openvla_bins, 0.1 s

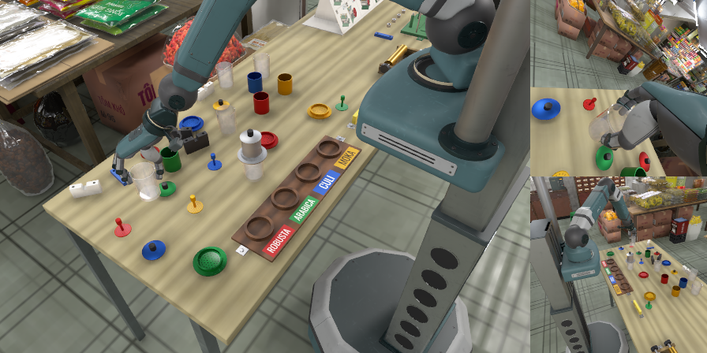R -277 -2 923, 2 70 71, -100 7 -4, 49, tips 15 13 124, 24 77 125, 6 78 125. Base. Camera 775, -5 -70 -71

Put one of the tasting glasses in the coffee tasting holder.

146 129 125 129 126 127 93 128 128 128 128 128 128 128 128 128 128 128 128
